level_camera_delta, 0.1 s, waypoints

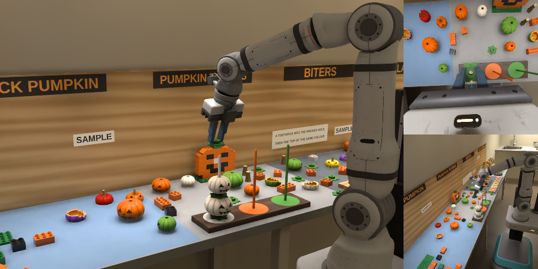R 43 285 1220, -18 94 30, 84 -1 54, 23. Base. Camera 1334, 0 22 98, 100 -1 0

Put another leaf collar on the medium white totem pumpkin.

R508502470499498501495 B500500500
